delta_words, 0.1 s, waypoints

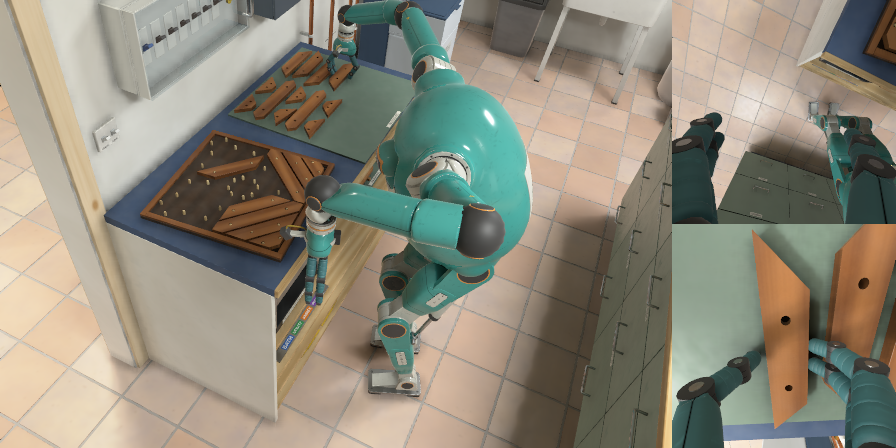R 98 1183 1971, -1 100 1, -90 -2 43, 50, tips 0 -34 145, 12 33 146, -12 33 147. L 22 985 814, 0 100 1, 10 -1 99, 126, tips 0 75 145, 12 -74 147, -12 -74 147. Base. Camera 1209, 4 71 70, 100 -6 0

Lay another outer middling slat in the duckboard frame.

R up 1 close 11t500507500i500493500m500493500 L left 1 tipaway 0 B500500500
